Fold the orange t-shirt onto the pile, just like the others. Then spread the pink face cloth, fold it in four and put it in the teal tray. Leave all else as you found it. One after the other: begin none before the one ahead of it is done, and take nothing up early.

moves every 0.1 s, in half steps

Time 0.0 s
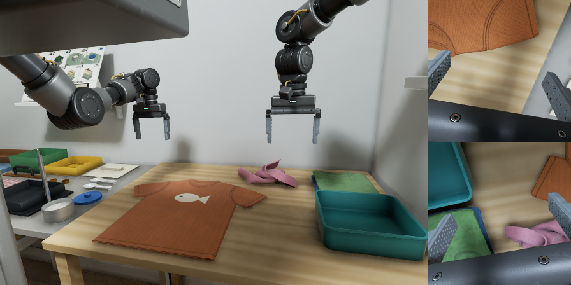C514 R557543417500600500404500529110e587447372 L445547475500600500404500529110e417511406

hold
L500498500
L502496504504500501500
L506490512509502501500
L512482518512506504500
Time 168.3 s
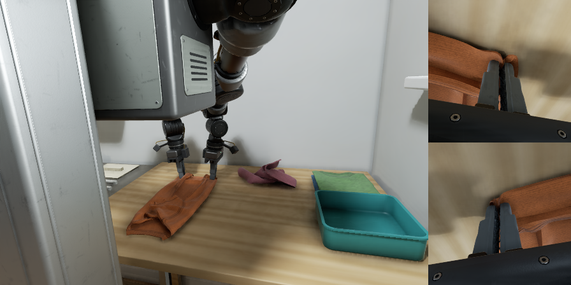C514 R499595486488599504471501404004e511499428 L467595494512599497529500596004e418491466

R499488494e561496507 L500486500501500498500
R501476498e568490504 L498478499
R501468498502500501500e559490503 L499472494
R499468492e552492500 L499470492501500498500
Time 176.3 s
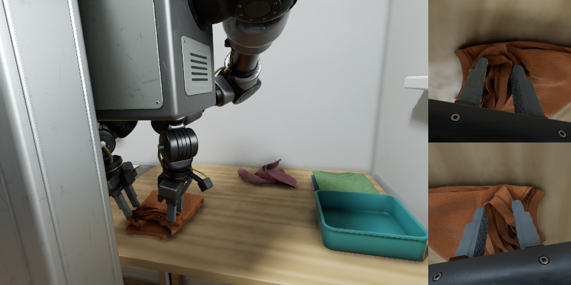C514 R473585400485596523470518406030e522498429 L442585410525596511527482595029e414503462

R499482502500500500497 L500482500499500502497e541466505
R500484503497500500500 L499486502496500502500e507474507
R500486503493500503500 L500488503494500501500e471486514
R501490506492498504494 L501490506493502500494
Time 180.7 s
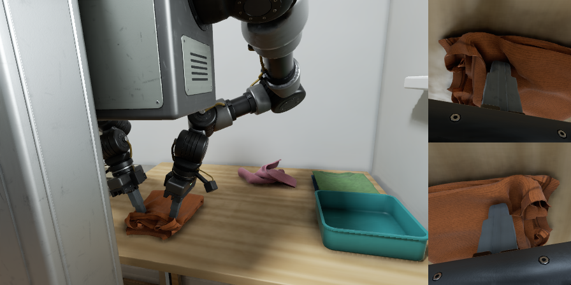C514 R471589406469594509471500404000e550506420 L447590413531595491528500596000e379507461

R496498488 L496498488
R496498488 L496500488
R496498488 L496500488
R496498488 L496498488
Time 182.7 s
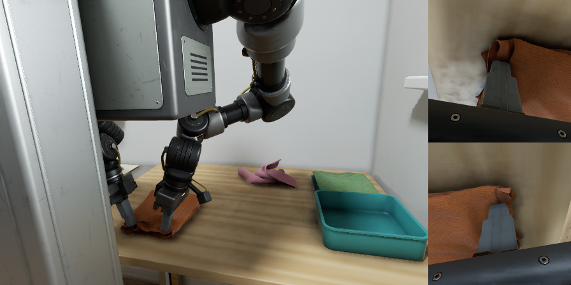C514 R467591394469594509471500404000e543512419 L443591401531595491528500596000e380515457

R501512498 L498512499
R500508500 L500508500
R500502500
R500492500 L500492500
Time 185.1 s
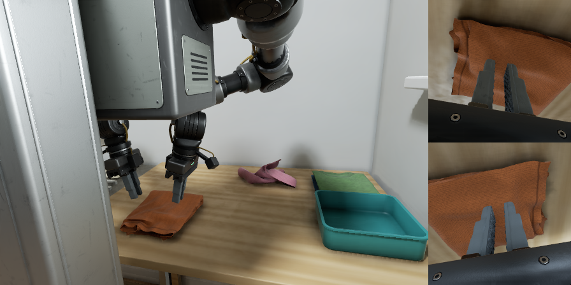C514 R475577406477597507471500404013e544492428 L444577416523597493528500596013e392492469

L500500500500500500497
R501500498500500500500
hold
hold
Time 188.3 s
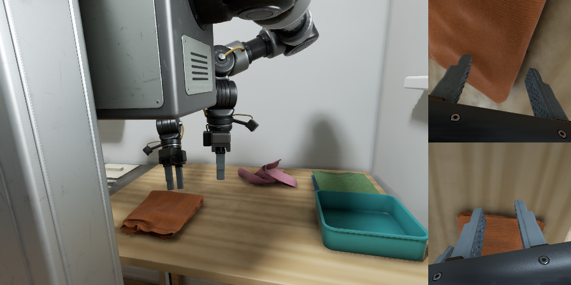C514 R506561408497600501500501400036e560468427 L469584438509591459527537589065e409489469

R518490503500494497503 L500522500
R516492502501494496500 L500522500
R517492500501496496500 L500522500
R514492500500496497500 L498522499
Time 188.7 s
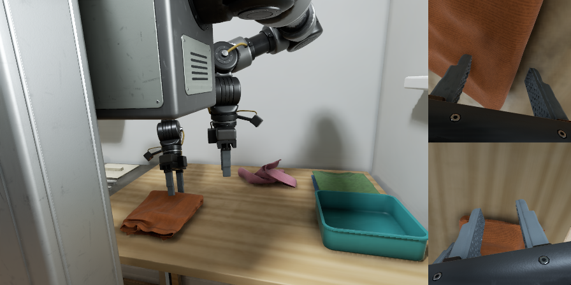C514 R510559408499600500504501400039e562465426 L469589438509591459527537589065e410492468

R512492501500496497500 L498520499
R507496500 L501512498
hold
L500500500
R500500500
hold
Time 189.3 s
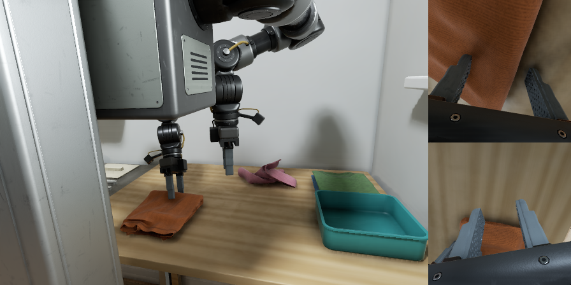C514 R511558409500600500506500400039e563464426 L469591438509591459527537589065e411494467

L500500500503500500500e500494503
L500502500508500499497e498494503
L500504500510500497500
L498504499511500495500
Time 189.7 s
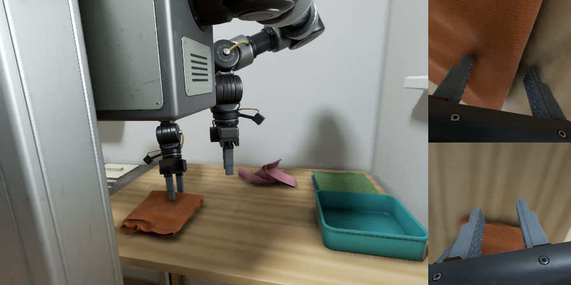C514 R511558409500600500506500400039e563464426 L469591438511592463527533590062e410493467

L498504499512500496500
L498506499515500496500
L500506500515500496500
L500506500512498496497
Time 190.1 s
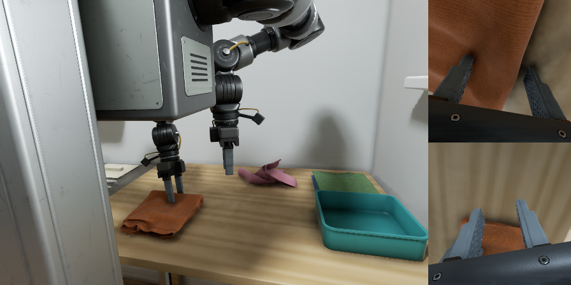C514 R511558409500600500506500400039e563464426 L469593438513595473528522593062e408494467

L498504499512498496500
L498504499512500496496
L501504498511500495500
L501502498510500497495
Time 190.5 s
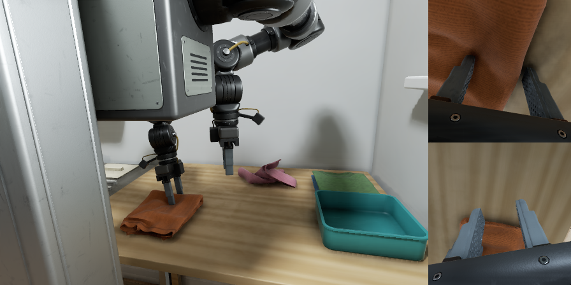C514 R511558409500600500506500400039e563464426 L469594438517597482528513595058e407495467

L498502496503500500500
L498502496499500502495
L499502494496500502500
L499500494494500501495
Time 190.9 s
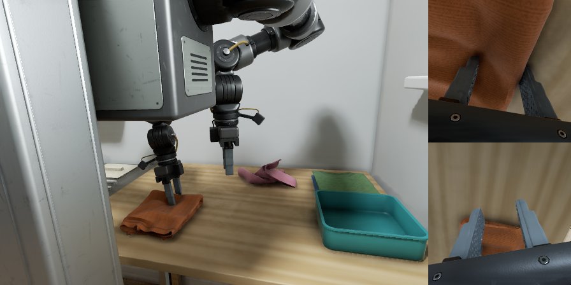C514 R511558409500600500506500400039e563464426 L469594437516597482528513595048e407495467

L499500494494500501500
L498500496496500502495
L498500496496500502500
L500500497497500500495
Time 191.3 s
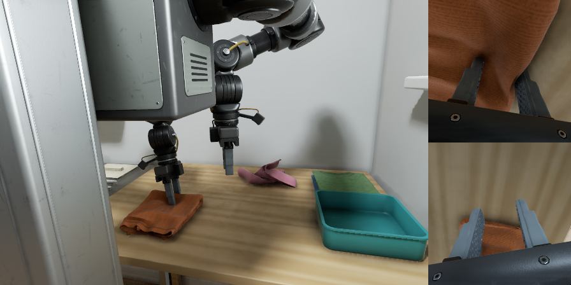C514 R511558409500600500506500400039e563464426 L468594436515597479528517595038e407495467

L500500497497500500500
L498500496494500501495
L498500496494500501500
L500500497496500502495
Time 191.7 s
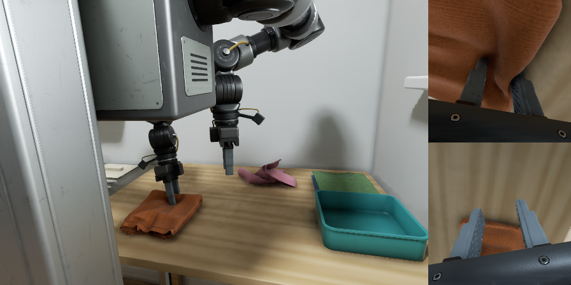C514 R511558409500600500506500400039e563464426 L468594435514596475528520594029e407496467

L500500497496500502500
L500500497494500501495
hold
L500500497497500500496
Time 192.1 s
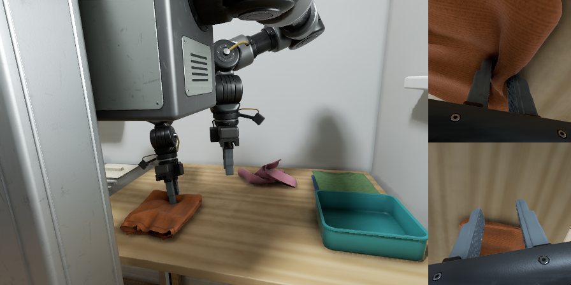C514 R511558409500600500506500400039e563464426 L468594435513595473527523593019e407496467

L500500497496500502500
L500500497494500501496e507494500
L500500497494500501500e504494501
hold
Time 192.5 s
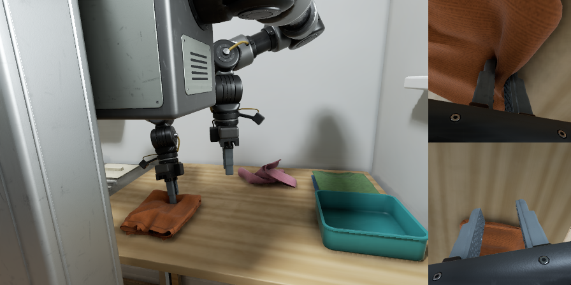C514 R511558409500600500506500400039e563464426 L468593434513594469527527592012e408495467

hold
L500500500499500502497
L500500500499500502497
L500500497500502500497
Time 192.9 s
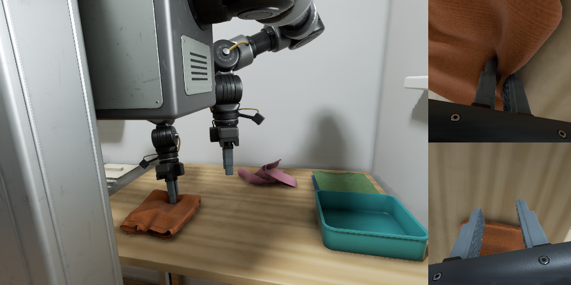C514 R511558409500600500506500400039e563464426 L468593434512594468527528592009e409495467

hold
hold
hold
L500502500500500500497
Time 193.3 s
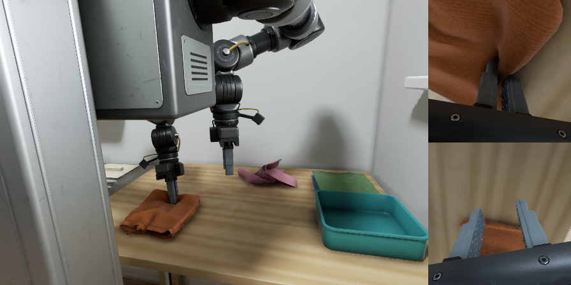C514 R511558409500600500506500400039e563464426 L468593434512594468528528592006e409495467

L500502500500500500505
L500500500500500500505
hold
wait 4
L498494499
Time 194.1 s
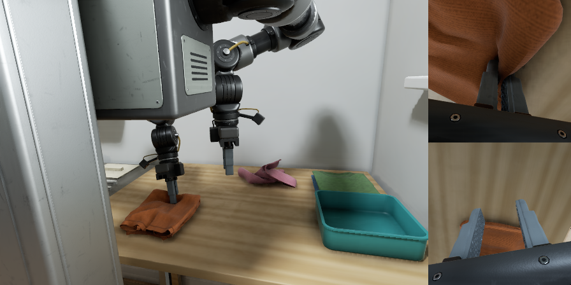C514 R511558409500600500506500400039e563464426 L468593434512594468527528592006e409495467

L498484499497500500500
L498480499
L498478499497500500500
L500476497497500500500
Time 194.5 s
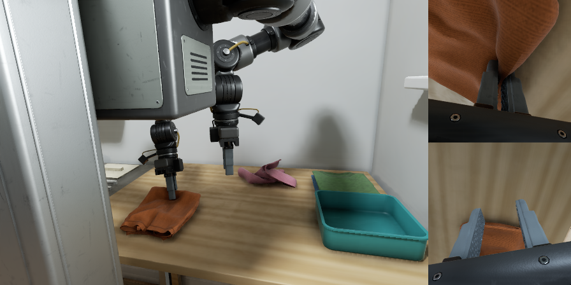C514 R511558409500600500506500400039e563464426 L467589434512594467527529592006e408493468

L500476497496500502500
L500476497494500501500
L497474498
L497474498497500500500
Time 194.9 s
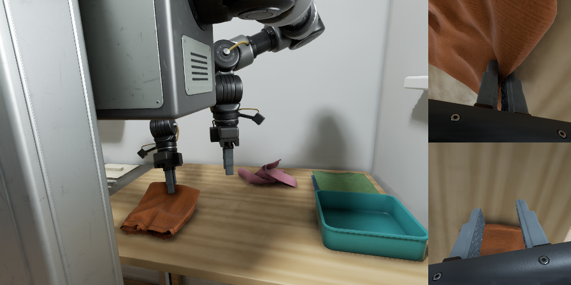C514 R511558409500600500506500400039e563464426 L467583433511593464527532591006e406490469

L497472498496500502500
L497472498
L496472499
L494472498
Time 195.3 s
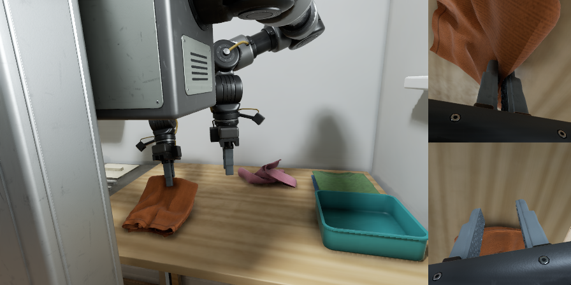C514 R511558409500600500506500400039e563464426 L466577433510592463527533590006e405486470

L495470497501500498500
L494470498504500498500
L490468500504500498500
L488468499504500498500e488472506
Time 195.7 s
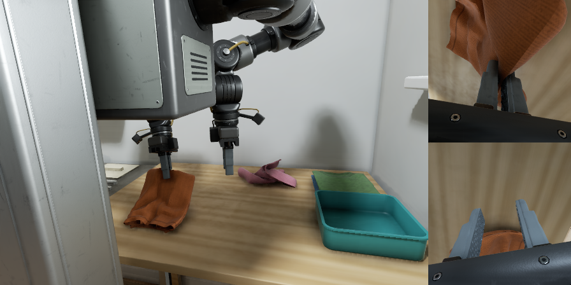C514 R511558409500600500506500400039e563464426 L464570432512593465527530591006e402482471

L490468500503500500500
L490468500504500501500
L489468502506500499500
L489468502504500498500
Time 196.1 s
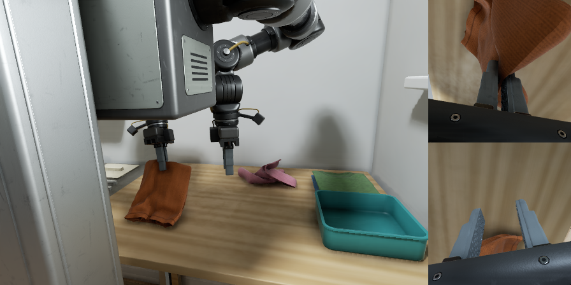C514 R511559409500600500506500400039e563464426 L462563433513594469527527592006e400475472

L488468504504500498500
L487468508507500497500
L486466510508500499500
L487466511508500499500
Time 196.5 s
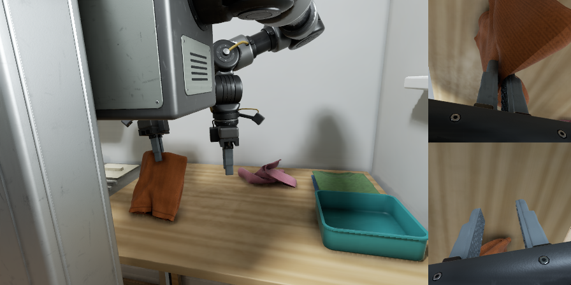C514 R511558409500600500506500400039e563464426 L459556435514596474528521594006e396470473

L486466512508500499500
L486466517508500499500
L486468517507502497500
R493498503 L484470518507500497500
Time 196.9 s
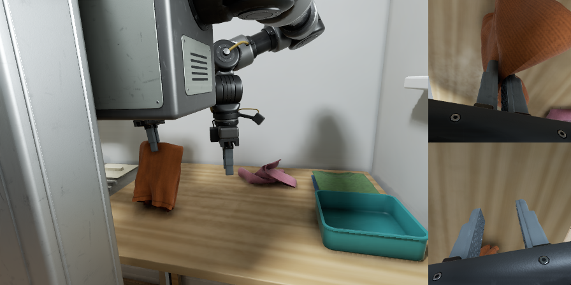C514 R511558409500600500506500400039e563464426 L456549438516597480528515595006e391463473

R488496504500498500500 L486472520510500497500e482466497
R485496504 L486474520510500497500
R484496506500498500500 L487474518508500499500
R484496506500496500500 L489476519506500499500
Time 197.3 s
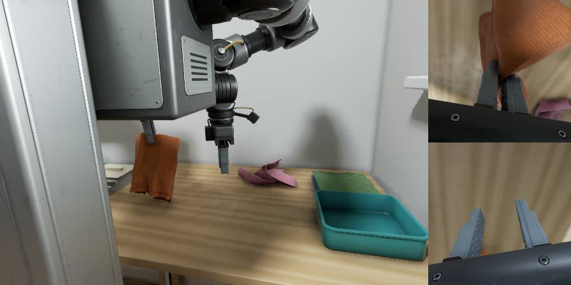C514 R508558410500600500507500400039e560463427 L453543442518597486528508596006e387457473

R482496504 L488478521506500499500
R481494506500496500500 L488480524507500497500
R480494508 L491480523507500497500
R478494507500496500500e476490510 L491480523506500499500
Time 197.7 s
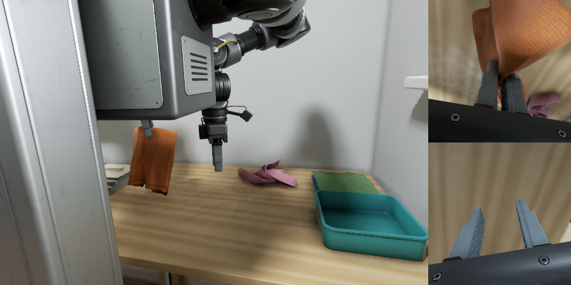C514 R503557411500600500510500400039e555462429 L451538447519598491528504596006e382453472

R478494507e477490508 L491480526506500499500
R477494508500496500500e477494508 L491482526506500499500
R477494508500496500500e477490508 L491482526506500499500
R476494510500496500500 L494482530507500497500
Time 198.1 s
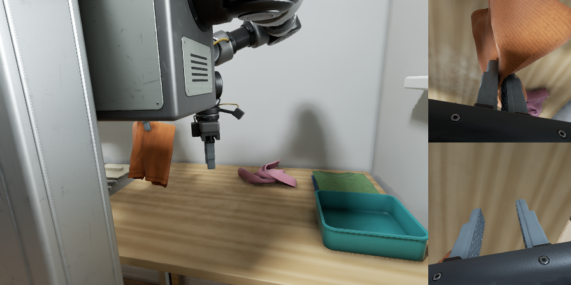C514 R498555413501600500513500401039e550460431 L449534453520598495528499596006e379449471

R475496507499496502500 L494484530507500497500
R475494507499496502500 L494484530506500499500
R477494508500496500500 L495486528506500499500
R477494508500496500500 L496488529506500499500
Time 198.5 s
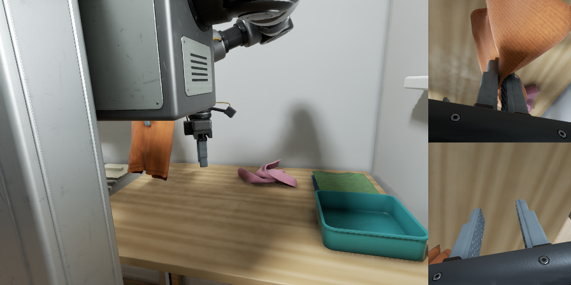C514 R493554415500600499516499401039e545459432 L447531460521598499529495596006e375448470

R477494508500496500500 L495488531506500499500
R477494508 L496488529504500498500
R478494507500496500500 L498488528504500498500
R478494507500496500500 L498490528506500499500
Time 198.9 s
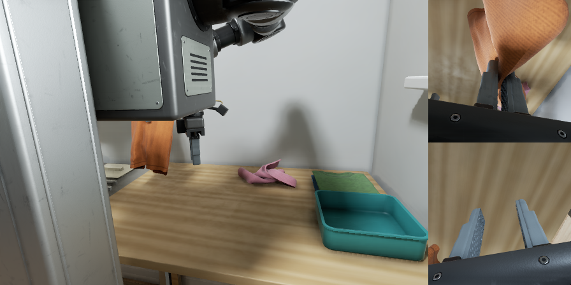C514 R488553417500600499519499402039e540458433 L447529467522597502529492596006e373446469

R478494507502496501500 L498492528506500499500
R481494506 L498492528504500498500
R484496506500498500500 L496492527504500498500e491490496
R484496506500496500500 L498492528
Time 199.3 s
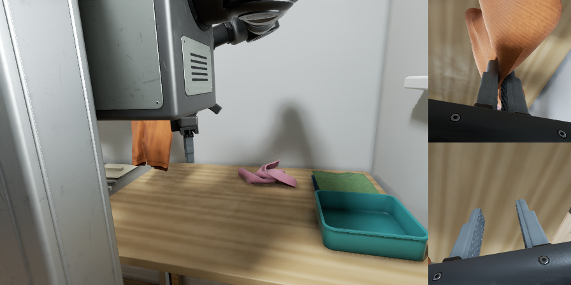C514 R484552418500600500521500402039e536457434 L446527473523597504529489595006e371445468

R484496506 L499494526506500499500
R485496504500498500500 L498496523
R488496504500498500500 L498496520503500500500
R493498503 L500496514
